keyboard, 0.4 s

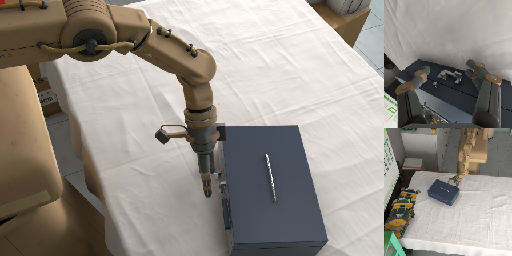R 54 677 378, 14 88 -46, 3 46 89, 64, tips 0 -40 122, 10 39 123, -10 39 123. Camera 725, 3 80 60, 100 -4 0

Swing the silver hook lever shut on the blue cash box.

> d8 s11
